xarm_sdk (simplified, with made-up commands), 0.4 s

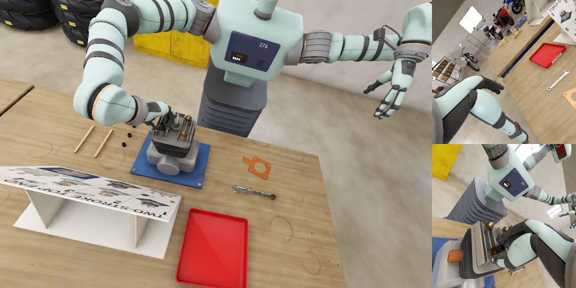R 516 -226 227, -15 11 -98, -72 66 19, 22, tips 12 22 105, 20 57 105, 5 56 106. L 392 329 397, 0 0 -100, -100 0 0, 81, tips 13 10 103, 18 -89 104, 3 -90 105. Base. Camera 868 -107 665, -60 8 -79, -14 97 20
right.set_servo_cartesian([515.7, -225.9, 227.2, 169.2, -1.0, -132.3])
right.set_gripper_position(233)
right.move_thumb(12.1, 22.0, 104.7)
right.move_index(19.6, 57.0, 105.3)
right.move_middle(5.1, 56.5, 105.6)
left.set_servo_cartesian([391.9, 328.9, 396.8, 179.9, 0.0, -90.0])
left.set_gripper_position(850)
left.move_thumb(12.7, 10.3, 103.3)
left.move_index(17.8, -89.0, 104.3)
left.move_middle(3.4, -89.5, 105.2)
base.move(0.0, 0.0, 0.0)

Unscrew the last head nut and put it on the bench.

right.set_servo_cartesian([514.4, -225.3, 229.6, 176.7, -0.2, -182.6])
right.set_gripper_position(235)
right.move_thumb(12.2, 21.5, 104.7)
right.move_index(19.6, 57.2, 105.7)
right.move_middle(5.1, 56.3, 105.6)
left.set_servo_cartesian([390.9, 328.5, 397.2, 179.9, 0.0, -90.0])
